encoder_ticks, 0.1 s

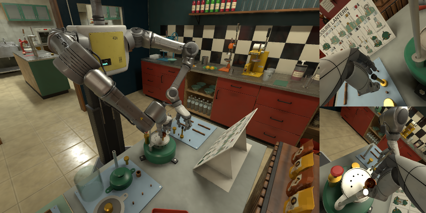R joints 85 32 -125 84 -9 23 74, 547 2 161, 0 0 -100, -24 97 0, 16, tips 15 29 134, 16 73 135, 7 49 68, -11 47 60. L joints 67 50 -122 111 3 -57 127, 550 196 97, 0 0 -100, -100 -1 0, 32, tips 15 -26 135, 25 -75 135, 7 -75 135, -11 -44 72. Torso joints 894. Base. Camera 980 -506 700, -59 65 -48, 74 67 0
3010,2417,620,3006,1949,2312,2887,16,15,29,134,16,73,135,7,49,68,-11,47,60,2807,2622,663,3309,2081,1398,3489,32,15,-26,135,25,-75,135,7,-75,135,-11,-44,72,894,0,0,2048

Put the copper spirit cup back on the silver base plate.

2997,2409,622,2994,1948,2308,2879,1,14,41,131,18,61,132,7,48,68,-12,46,60,2807,2623,663,3309,2081,1397,3490,33,14,-27,134,26,-75,135,7,-75,135,-11,-44,72,894,0,0,2048
